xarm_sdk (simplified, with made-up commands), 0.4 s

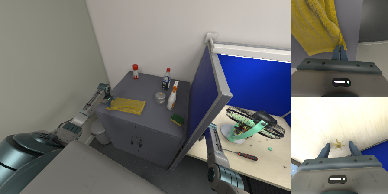R 674 -183 763, 5 12 -99, -92 38 0, 62. L 541 597 934, 1 9 -100, -100 9 0, 4. Camera 129 38 1635, 65 31 -70, 43 -90 0
right.set_servo_cartesian([674.2, -183.1, 763.2, 180.0, 7.7, -112.5])
right.set_gripper_position(482)
left.set_servo_cartesian([541.1, 596.8, 934.1, -179.9, 5.3, -95.0])
left.set_gripper_position(29)

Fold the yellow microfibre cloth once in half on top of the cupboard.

right.set_servo_cartesian([674.4, -183.0, 762.2, 179.9, 7.8, -112.5])
right.set_gripper_position(483)
left.set_servo_cartesian([525.9, 600.6, 928.0, -179.9, 5.2, -95.2])
left.set_gripper_position(2)
